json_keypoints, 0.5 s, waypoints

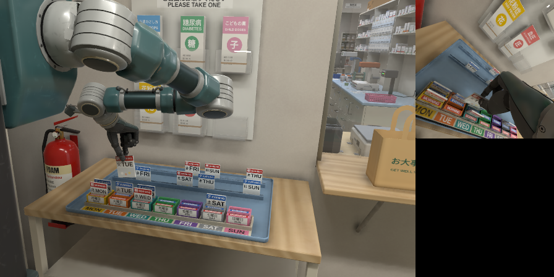R 403 -29 182, 1 -15 -99, 99 -13 3, 0, tips 15 39 124, 17 54 126, 6 45 63, -10 42 56, -22 42 51. Base. Camera -476 -450 527, 94 17 -28, 19 -98 3
{"arm": {"points": [401.8, -10.6, 300.7, 392.9, -27.7, 181.8, 412.7, -30.2, 182.4], "thumb": [15.1, 39.1, 123.9], "index": [16.5, 53.9, 125.5], "middle": [6.5, 44.9, 63.2], "ring": [-10.4, 42.0, 56.2], "little": [-22.0, 41.8, 51.1]}, "base": [0.0, 0.0, 0.000]}

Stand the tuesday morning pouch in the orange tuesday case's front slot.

{"arm": {"points": [390.0, 10.6, 252.8, 381.3, -8.1, 134.2, 401.1, -10.6, 134.8], "thumb": [16.8, 50.0, 120.0], "index": [18.1, 42.8, 121.2], "middle": [6.5, 44.5, 63.2], "ring": [-9.7, 41.5, 56.7], "little": [-21.1, 40.5, 52.3]}, "base": [-0.1, -0.1, 0.000]}
